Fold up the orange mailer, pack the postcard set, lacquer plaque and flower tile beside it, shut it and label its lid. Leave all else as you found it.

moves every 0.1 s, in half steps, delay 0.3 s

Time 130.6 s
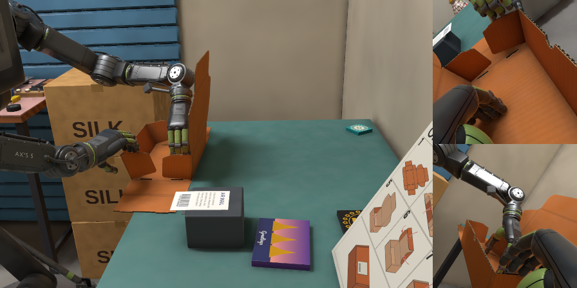C522 R434611515525576560535436568048t515515625i521578626m504578625r487579622l473581609e382556411 L468625553501600500504500600084t516504624i521406626m504405625r488404622l473404607e409576614

R538480501500500500500
R535486497
R525494497
hold
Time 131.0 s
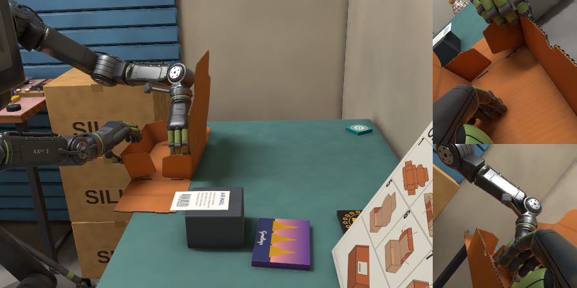C522 R438608524526576559530435570048t515515625i521578626m504578625r487579622l473581609e388558416 L468625553501600500504500600084t516504624i521406626m504405625r488404622l473404607e409576614

R492502500
R471506504t499501500
R471506504
R485502503
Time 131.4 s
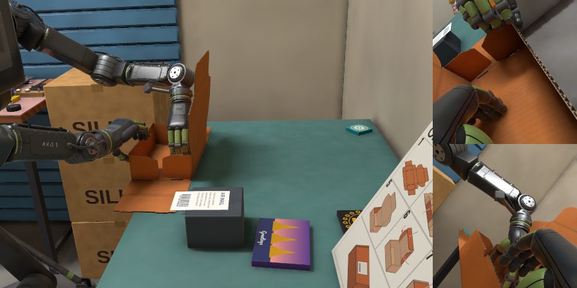C522 R441608523526576559531435570048t515515625i521578626m504578625r487579622l473581609e390556417 L468625553501600500504500600084t516504624i521406626m504405625r488404622l473404607e409576614

R498500502
hold
hold
hold
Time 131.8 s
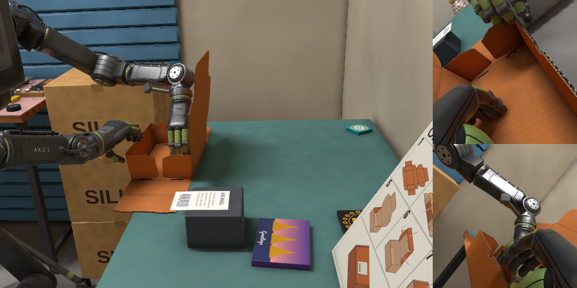C522 R437609524526576559531435570048t515515625i521578626m504578625r487579622l473581609e387560416 L468625553501600500504500600084t516504624i521406626m504405625r488404622l473404607e409576614

R486500458502498498500
R474500415505498497500
R475500397507498497500e466432453
R482504397506496499500e467440461
R492506395504496499500e467454469
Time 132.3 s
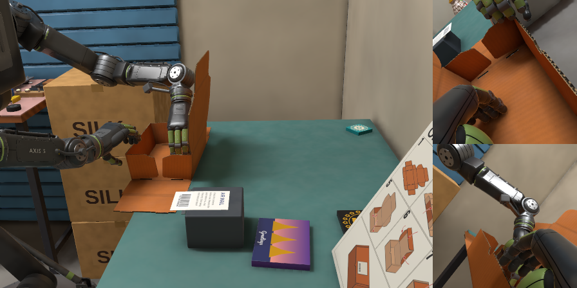C522 R434609515527575561529434569048t515515625i521578626m504578625r487579622l473581609e383554411 L468625553501600500504500600084t516504624i521406626m504405625r488404622l473404607e409576614

R498510396504498499500e472468478
R509516400506498499500
R519526404506498499500
R532536410504498499500
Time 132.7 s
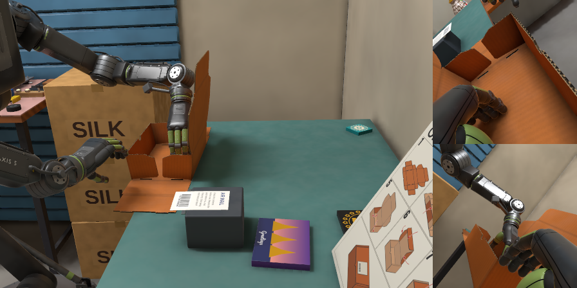C522 R432610492527572564527430566048t515515625i521578626m504578625r487579622l473581609e376544404 L468625553501600500504500600084t516504624i521406626m504405625r488404622l473404607e409576614

R542546423507500497500
R539558455513508494500
R530564494520514492500
R523542539516514493500
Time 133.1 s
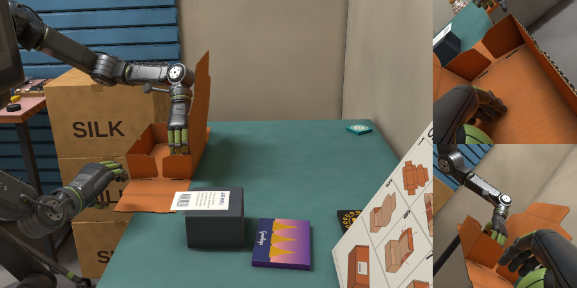C522 R439619471528566569525425562048t515515625i521578626m504578625r487579622l473581609e378547405 L468625553501600500504500600084t516504624i521406626m504405625r488404622l473404607e409576614

R519508569507512495500e515524519
R513470558500510500500
R504442529496506501500
R500418518493506503500
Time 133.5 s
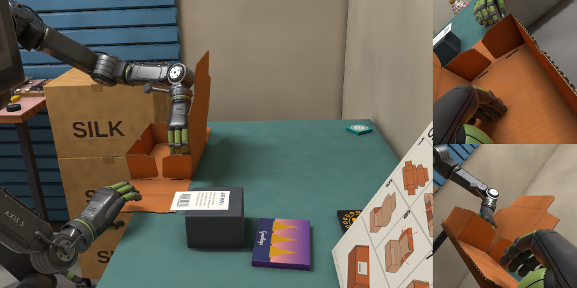C522 R444626478537558573526419552048t515515625i521578626m504578625r487579622l473581609e382559412 L468625553501600500504500600084t516505624i521407626m504405625r488404622l473404607e409576614

R501408527491506504500
R510406543491504504500
R521412557491504506500e502454490
R527424569491502506500t500502499e522466504
